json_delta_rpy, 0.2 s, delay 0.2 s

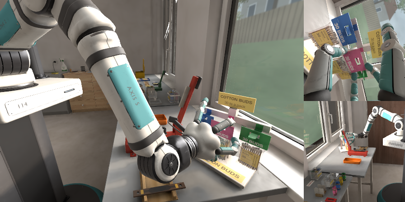R 763 87 153, 62 78 -8, 76 -56 32, 68, tips 0 -42 147, 98 -32 141, 22 31 146, -27 37 147, -98 -32 140. Base. Camera 660 -343 386, -25 92 -32, 97 25 -2

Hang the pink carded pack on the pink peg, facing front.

{"arm": {"position": {"x": 4.3, "y": 5.5, "z": -1.7}, "grip": 0.34}}
